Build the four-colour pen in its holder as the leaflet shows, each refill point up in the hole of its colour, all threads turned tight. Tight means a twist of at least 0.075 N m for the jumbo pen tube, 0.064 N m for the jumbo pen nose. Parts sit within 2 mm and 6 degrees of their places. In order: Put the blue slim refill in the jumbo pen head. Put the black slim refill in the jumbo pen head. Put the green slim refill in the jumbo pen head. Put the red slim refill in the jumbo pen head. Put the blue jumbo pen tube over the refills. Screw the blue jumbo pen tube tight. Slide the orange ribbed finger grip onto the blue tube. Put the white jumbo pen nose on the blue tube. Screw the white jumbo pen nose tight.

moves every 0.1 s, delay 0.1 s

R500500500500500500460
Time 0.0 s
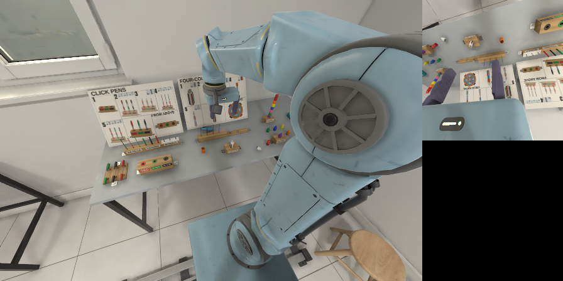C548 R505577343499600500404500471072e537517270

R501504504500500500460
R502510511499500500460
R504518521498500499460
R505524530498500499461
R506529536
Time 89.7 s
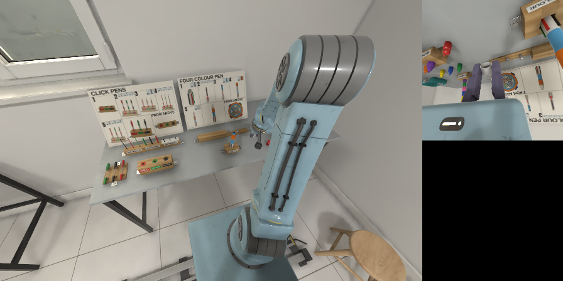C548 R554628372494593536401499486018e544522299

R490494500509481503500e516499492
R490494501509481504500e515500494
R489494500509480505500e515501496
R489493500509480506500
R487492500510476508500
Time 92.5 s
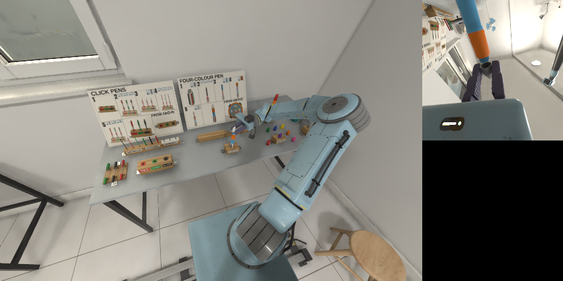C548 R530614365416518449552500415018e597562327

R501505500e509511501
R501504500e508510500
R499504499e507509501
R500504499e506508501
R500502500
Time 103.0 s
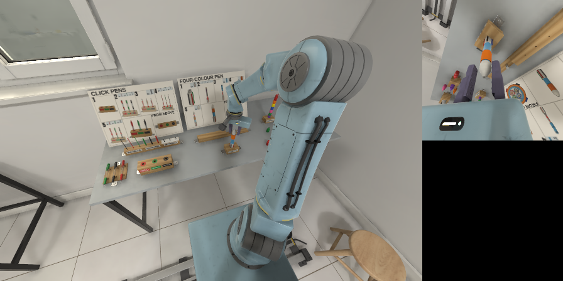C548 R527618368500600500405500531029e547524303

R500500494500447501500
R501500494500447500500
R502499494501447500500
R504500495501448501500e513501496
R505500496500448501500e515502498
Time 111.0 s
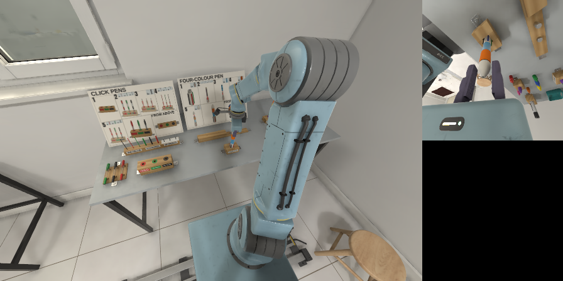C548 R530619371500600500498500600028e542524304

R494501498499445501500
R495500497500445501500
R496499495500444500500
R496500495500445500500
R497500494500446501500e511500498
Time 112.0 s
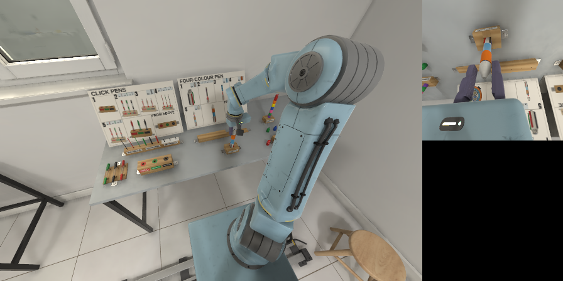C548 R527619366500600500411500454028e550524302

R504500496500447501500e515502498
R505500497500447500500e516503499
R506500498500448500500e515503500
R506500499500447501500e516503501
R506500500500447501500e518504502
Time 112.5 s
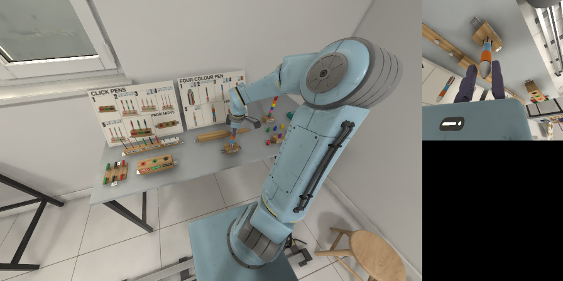C548 R530619364500600500490500401028e557525302

R505500501501446501500e520506503
R505500503501446501500e522508504
R505500504500446500500e523510507
R505500505500445500500
R503500506500444501500
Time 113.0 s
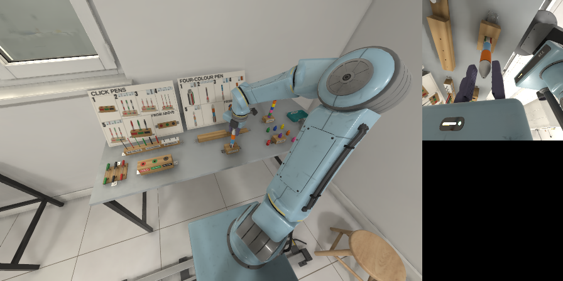C548 R533619365500600500579500439028e568529304

R500501506500446501500
R498501505500457500500
R498500503501471500471
R499500501500485500500
R500500500500495500500
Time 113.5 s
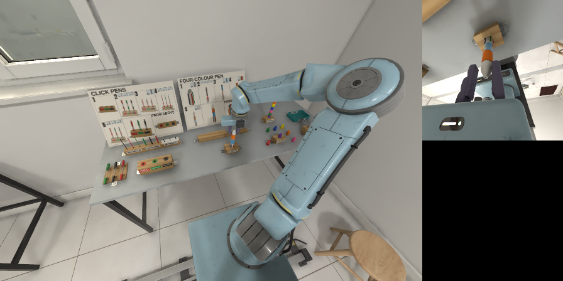C548 R533619368500600500599500512022e577535309

hold
hold
hold
R500500499500513500500
R500500498500527500500
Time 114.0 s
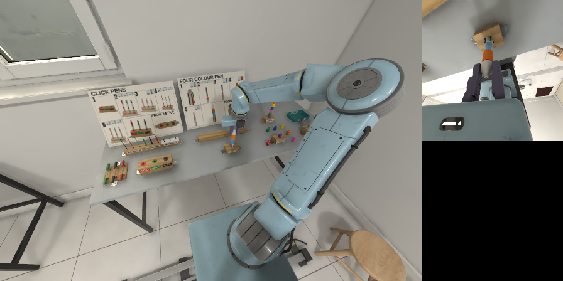C548 R532619368500600500599500512018e578535309

R499500496500541500500
R499500496500551500500
R498500496499555500500e481489493
R497500496499555500500e481491494
R497500497500555499500e479491494
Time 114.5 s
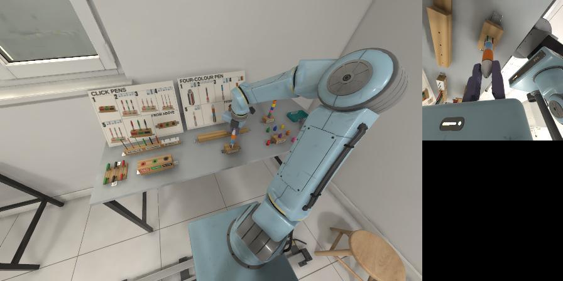C548 R532619366499600500574500433018e569530305

R496501497500556499500
R496501499499555499500
R496501500499556499500
R496501501499554499500
R496501501500553499500
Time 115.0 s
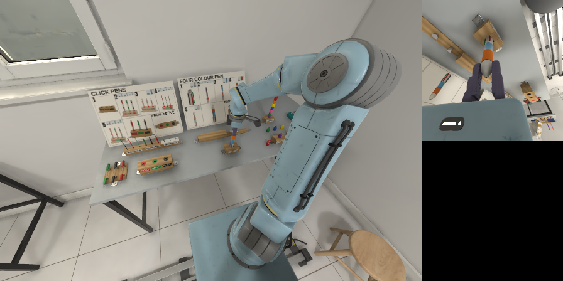C548 R530619365500600500479500402018e558526303

R496501502500553499500
R497501502499553500500e491500502
R498501503499552500500
R498501504499553499500
R498501504500552499500
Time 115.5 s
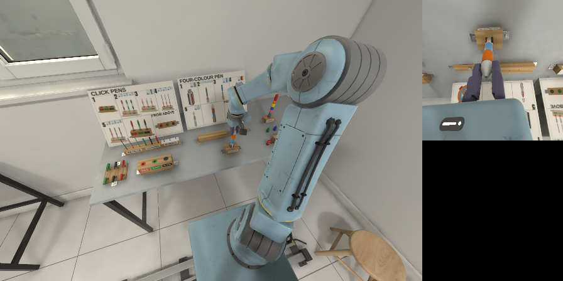C548 R528619367500600500407500464018e551524302

R500501504500552499500
R501501504500553500500
R502502504499552500500e495501504
R503502504499554500500e496501504
R503502503500554500500e494501502
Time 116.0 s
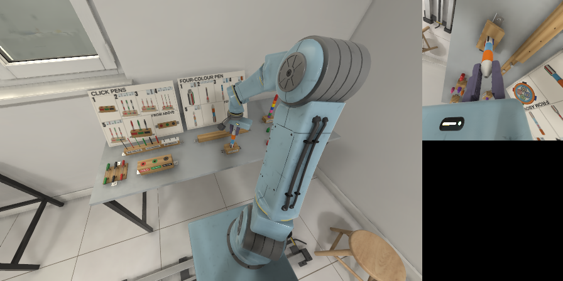C548 R528619369500600500418500558018e546524303

R504502502500556499500
R505502502499555499500
R505502501499555500500
R505502500500556500500
R504502499500554499500
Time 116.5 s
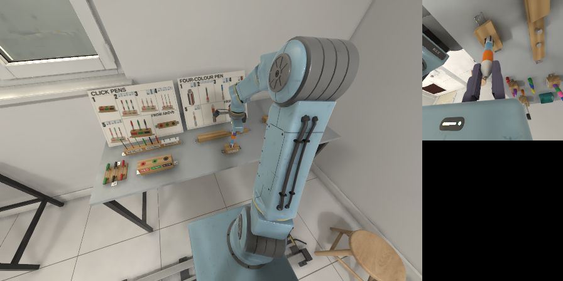C548 R530619370499600500509500600018e542524303

R504502498500554499500e496499499
R504502497500553499500
R504502496500553500500
R502502497500546500500
R502502498500532499500
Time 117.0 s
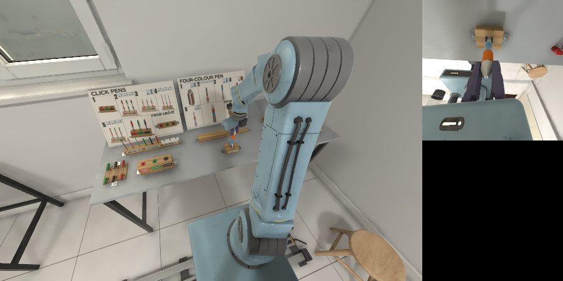C548 R532619369499600500588501547018e539523302

R501502498500520499500
R501502498500515499500
R501502499500511500500
R500502500500506500500
hold
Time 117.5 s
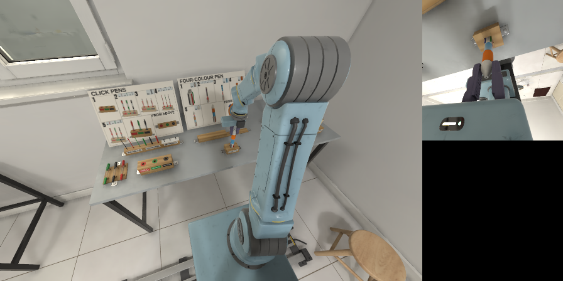C548 R532619368499600500599501516018e537523301

hold
R501502500
hold
hold
hold
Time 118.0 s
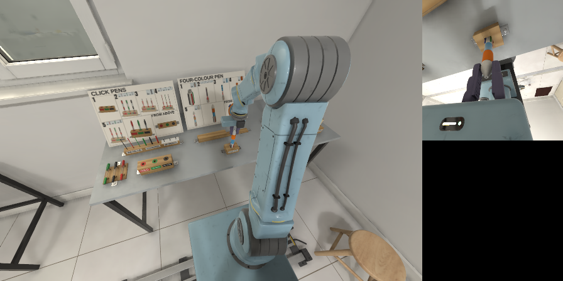C548 R532619368499600500599501515018e537523301

hold
hold
hold
hold
hold
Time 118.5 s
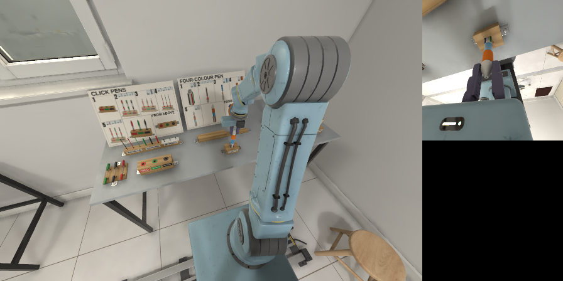C548 R532619368499600500599501515018e537523301

hold
R500502500500494499500
R500502501500489499510
R500502501500491500500
hold
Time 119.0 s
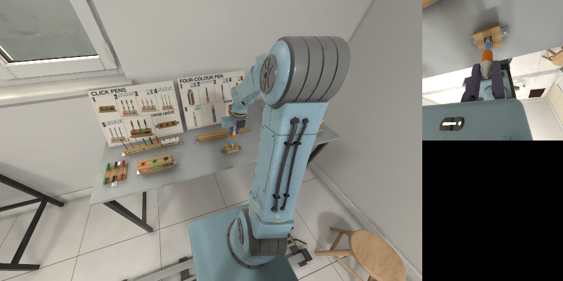C548 R532619368500600500597500522020e537523301

hold
R500499500
R502494500
R503487501
R503476501
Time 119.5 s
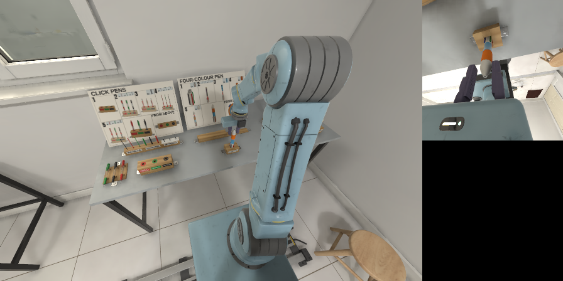C548 R533618368500600500597500525028e537523301

R501467501
R500464500
R500467500
R500473500
R500479500
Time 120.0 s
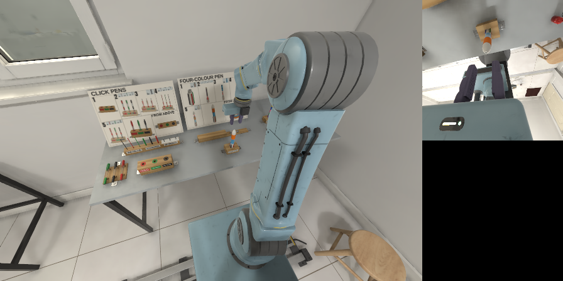C548 R533601368499600500597500526028e538521294

R500487501
R500493501
R500498500
hold
R500500500
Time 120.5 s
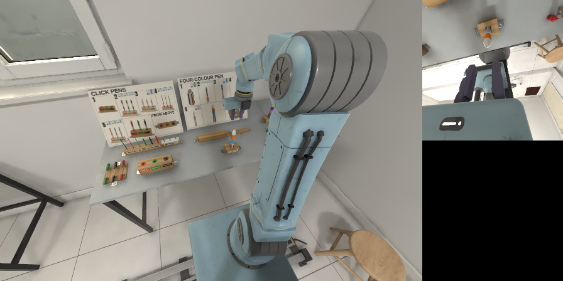C548 R533596368500600500597500526028e538520292

hold
hold
hold
hold
hold
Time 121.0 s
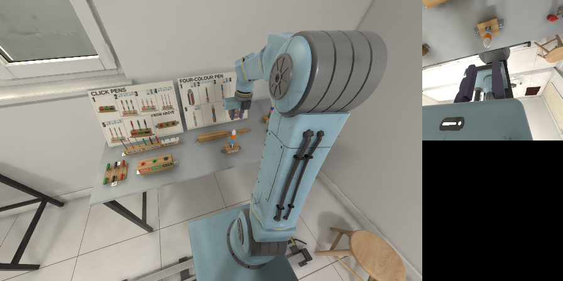C548 R533596368500600500597500526028e538520292

hold
hold
hold
hold
hold
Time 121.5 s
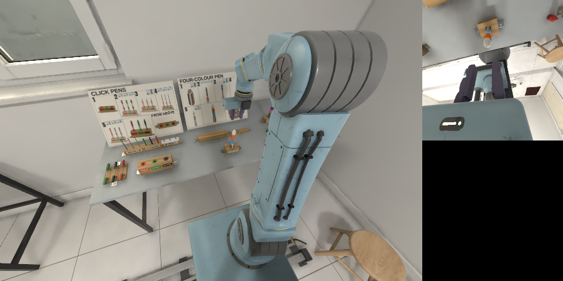C548 R533596368500600500597500526028e538520292

done
